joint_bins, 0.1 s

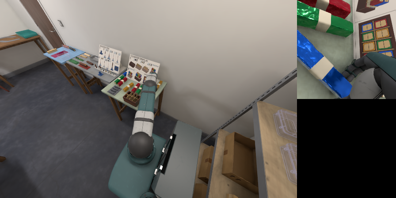R joints 71 80 40 43 -28, 287 -659 28, -36 18 -92, 63 -68 -38, 48, tips 15 15 124, 24 78 126, 6 78 125. Torso joints 708. Base. Head -64 50. Camera -26 103 855, 28 -58 -77, -90 -44 0

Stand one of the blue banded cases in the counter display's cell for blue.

128 128 127 128 128 126 128 128 128 128 128 128 128 128 128 128 128 128 128 128 128
